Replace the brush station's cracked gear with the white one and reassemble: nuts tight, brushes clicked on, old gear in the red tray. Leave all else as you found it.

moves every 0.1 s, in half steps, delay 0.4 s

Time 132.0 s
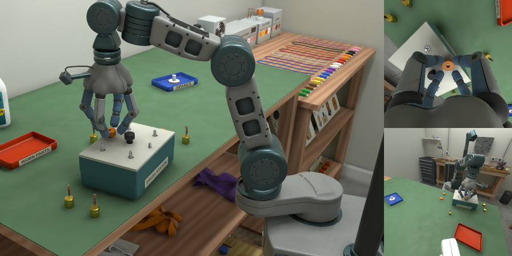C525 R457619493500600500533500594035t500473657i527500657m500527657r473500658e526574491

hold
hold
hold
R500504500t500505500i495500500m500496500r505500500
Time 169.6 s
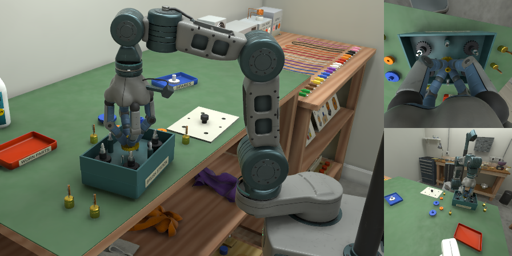C525 R469623489500600500408500462008t500487656i513500657m500513658r486500657e540571490

R496464501i477502486m501474484r522502486
R487438504i478502486m501474484r522502486
R467442510t500513493i476502485m501473483r523502485
R449462514500498500500t500515492i473502482m501470480r526502483
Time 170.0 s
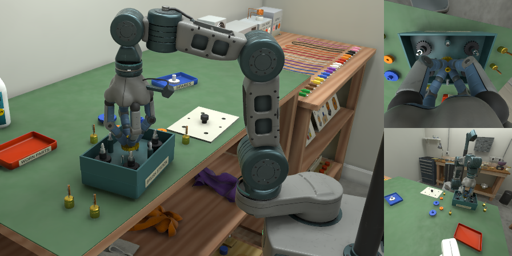C525 R469623489500600500408500461008t500486656i513500657m500513658r486500657e540571491

R426484520500496503500t500517490i470502479m501467477r529502480
R412502525500496508500t500518490i469502479m501466476r530502479
R405516527500496517500i469502479m501466476r530502479
R405524527500496523500i469502479m501466476r530502479
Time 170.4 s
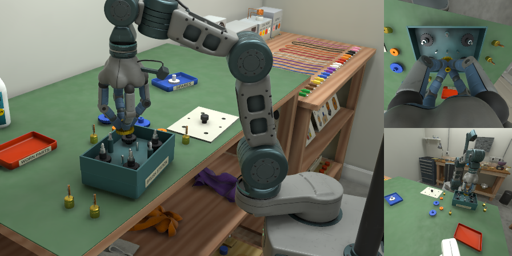C525 R464612490500600500408500461008t500487656i513500657m500513658r486500657e534572492

R408530527501496527500t500517490i470502479m501466476r530502479
R408534527503496528500i470502479m501466476r530502479
R411536527501498527500i470502479m501466476r530502479
R409536525500498525500i470502479m501466476r530502479
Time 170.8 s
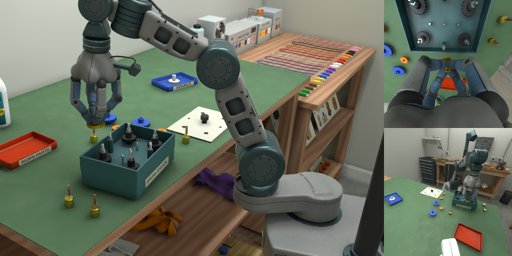C525 R446613495492600500410493458007t500487656i513500657m500513658r486500657e518578495

R409536528501498527500i469502479m501466476r530502479e476516524
R408534527503496528500i469502479m501466476r530502479
R409534525504496527500i470502479m501466476r530502479
R415532522501496524500i470502479m501466476r530502479
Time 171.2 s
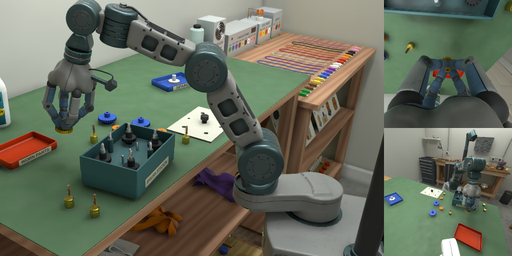C525 R426621500474597501413477456007t500487656i513500657m500513658r486500657e512581498

R445522515501498516500i470502479m501466476r530502479
Ri469502479m501466476r530502479
Ri469502479m501466476r530502479
Rt500512494i476503485m501473483r523502485
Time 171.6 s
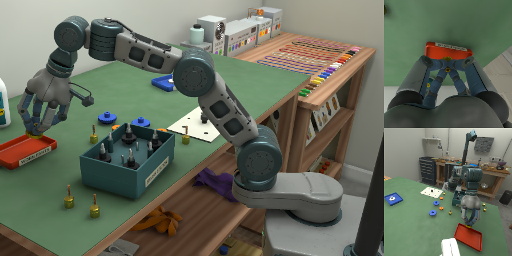C525 R407628506458591501420463453007t500487656i513500657m500513658r486500657e505586502

R499502501t500511494i478503486m501475484r522503486
Ri478503486m501474484r522503486
Ri478503486m501474484r522503486
Ri478503486m501475484r522503486
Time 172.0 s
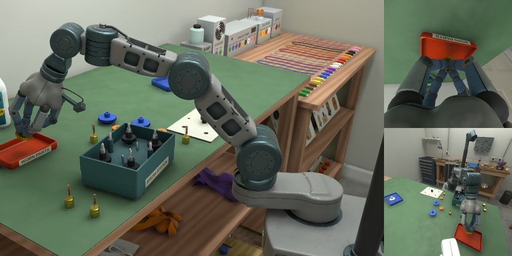C525 R402629507453588502422460452007t500487656i513500657m500513658r486500657e503588503

Ri478503486m501475484r522503486
Ri478503486m501475484r522503486
Ri478503486m501474484r522503486
R500504500i478503486m501474484r522503486
R496526499i478503486m501475484r522503486
R490548496499500499500i478503486m501475484r522503486
R490548496499500496500i478503486m501474484r522503486
R494530497500500494500i478503486m501474484r522503486
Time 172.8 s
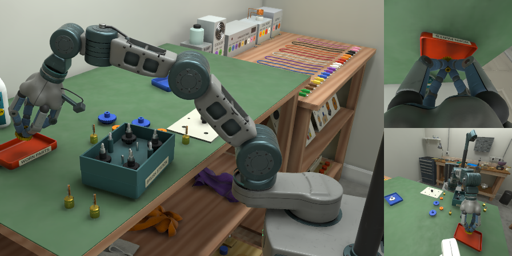C525 R402630507453588502422460452008t500486656i513500657m500513658r486500657e503588503

R499512499i478503486m501474484r522503486
Ri478503486m501475484r522503486
R500502500i478503486m501474484r522503486
Ri478503486m501474484r522503486
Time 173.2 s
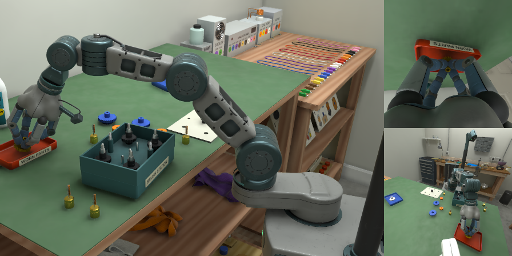C525 R400638507455589501421461453008t500486656i513500657m500513658r486500657e502589503

Ri478503486m501474484r522503486
Rt500513493i475503484m501471481r525503483
Ri475503484m501472481r525503483
R500504500t500514492i473503482m501470480r527503482
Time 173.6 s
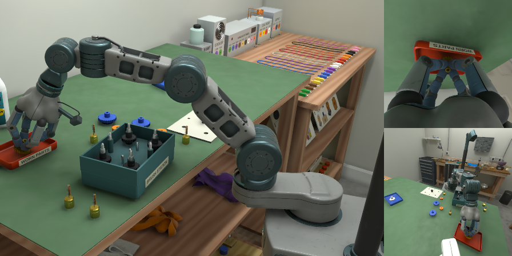C525 R400639506456590501421462452008t500486656i513500657m500513658r486500657e500590503

R500506500t500516491i471503480m501467477r529502480
Rt500517490i470502478m501466475r531502478
Ri470503479m501466476r531502478
Ri470503479m501466476r531502478
Rt500516491i470503479m501466476r531503478
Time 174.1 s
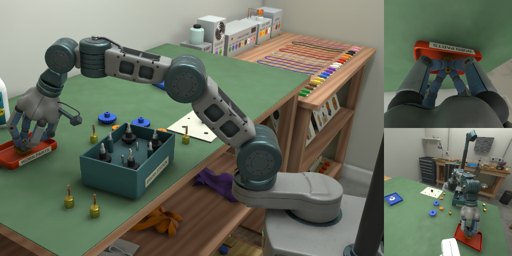C525 R400639506456590501421462452007t500487656i512500657m500513658r486500656e501590503

R500504500t500508496i484501491m501482490r517501491
R500500500t500501500i501500500m500501500r501500500
Rt500498500i502500500m500502500r498500500
Rt500496500i504500500m500503500r496500500
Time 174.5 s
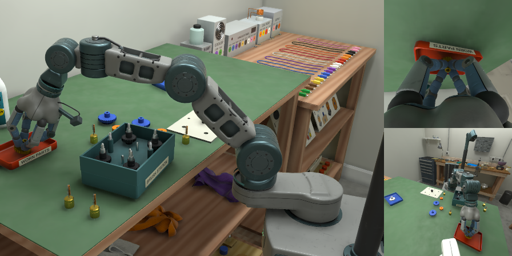C525 R400639506456590501421462452007t500487656i512500657m500513658r486500656e501590503

Rt500493500i507500500m500508499r494500499
Rt500493501i507500500m500508499r494500500
Rm500505499r497500500
Rt500496501m500501499
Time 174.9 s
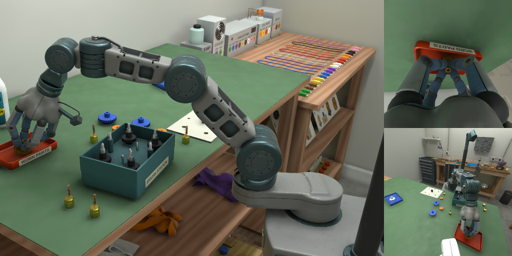C525 R400639506456590501421462452012t500485656i515500657m500516659r483500657e501590503

Rt500497501
Rt500497502m500499500
Rt500497502
Rt500499501
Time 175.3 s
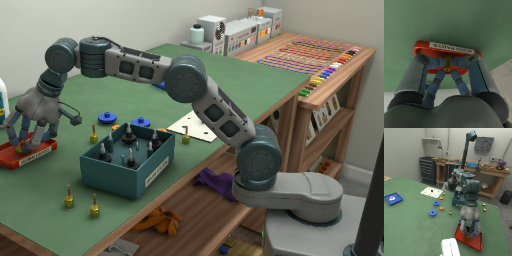C525 R400639506456590501421462452025t500479656i521500657m500523658r478500657e501590503

Rt500501499
R503484503499500504500t500503498i498500499m500497499r502500499
R506456509499502516500t500506497i493500497m500492497r507500497
R513442518499506518500t500501500i499500500m500499500r501500500
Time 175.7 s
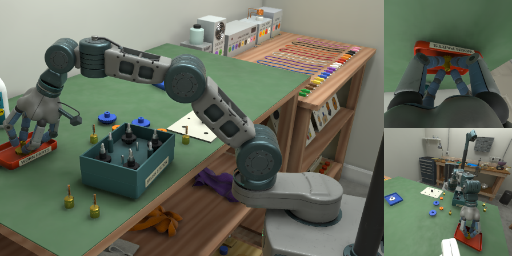C525 R400639506456590501421462452027t500476658i522500657m500522657r478500657e501590503

R523456528497508508500t500502499i495500498m500495498r504500498
R527480544499510496500t500506497i489500495m500489494r510500495
R537496565499512487500t500499500i500500501m500499500r500500501
R548498579499514484500t500501500i497500499m500497499r503500499
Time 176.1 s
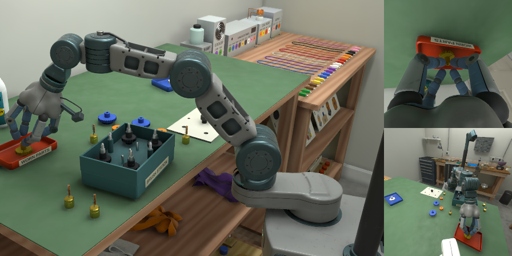C525 R401633508450587501423456454018t500481656i518500656m500518656r482500656e504587504

R556498588499514482500t500496503i508500504m500509504r492500504
R556500591499512482500t500497502
R556500591500512483500
R558500592499512484500
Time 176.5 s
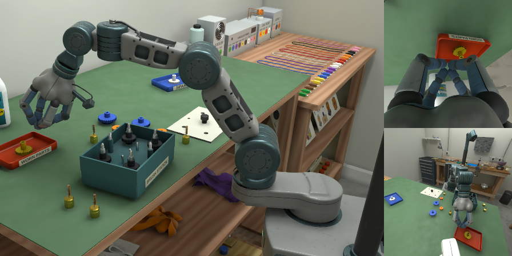C525 R408629519453588504418458460012t500482655i514500654m500513654r486500654e509583507

R558500592499512484500
R558500595497512486500
R558500592499512487500
R559498591499512490500
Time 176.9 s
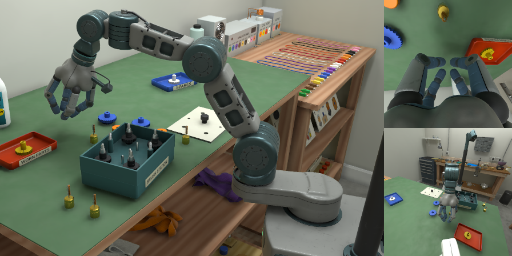C525 R420629538465593507410469469022t500479657i520500657m500520657r479500657e512582515

R558498589499512490500
R558500592499512490500
R558502592499512493500
R558500592499512496500
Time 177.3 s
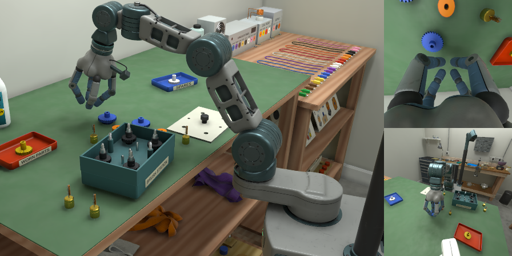C525 R433629558475596509405477477023t500479657i520500658m500521657r479500657e515582525

R558498592500512497500
R558500592501512499500
R558500589504512501500
R559500591504512501500
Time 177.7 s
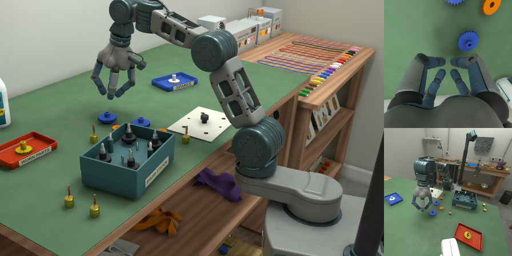C525 R446629578481598510403482486023t500479657i520500658m500521657r479500657e518582535

R559498591504512501500
R559500594506512503500
R558500592506512503500
R559500591506512503500
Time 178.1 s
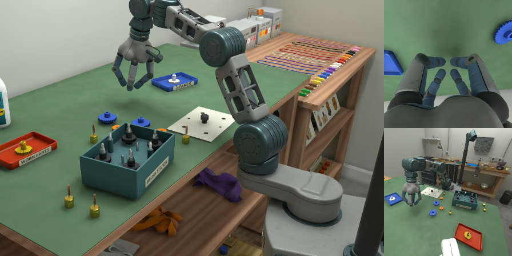C525 R458629598482598513402482495023t500479657i520500658m500521657r479500657e524582545

R560500592508512506500
R558500589511512509500
R552500578510512507500
R549508578507512504500
